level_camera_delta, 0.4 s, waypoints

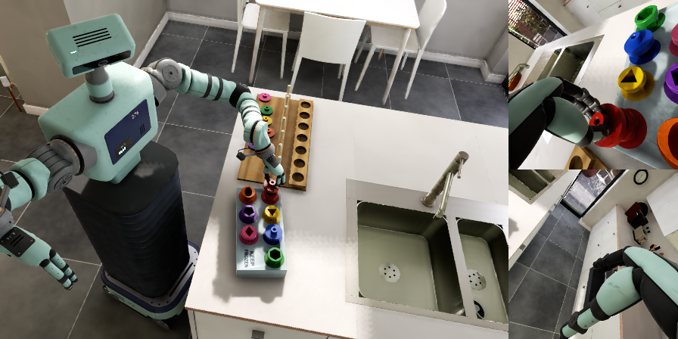R -317 657 288, 0 100 0, 89 0 -46, 81, tips 13 -10 103, 18 89 104, 3 90 105. L 140 1029 786, 0 100 0, -81 0 59, 14, tips 13 -25 104, 20 -50 105, 5 -52 105. Base. Camera 1160, 6 77 63, 100 -8 0

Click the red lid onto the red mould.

R500500501 L501510491499500500487t501488496i499506498m500507497 B500500500
